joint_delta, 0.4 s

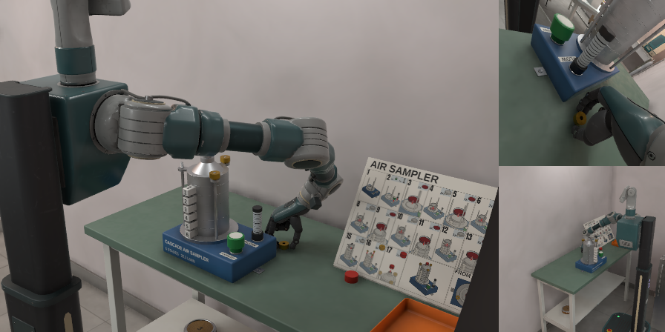R joints 78 39 -118 59 -37 64 64, 533 -208 16, 0 0 -100, -39 92 0, 30, tips 15 24 124, 24 70 125, 6 70 126, -10 40 66, -21 39 60. Torso joints 723. Base. Camera -692 -896 772, 78 51 -35, 55 -84 -1

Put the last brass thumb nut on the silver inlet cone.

R500501500500500500500490t501512497i499495499m500495498r500500499l500500499 B500500500
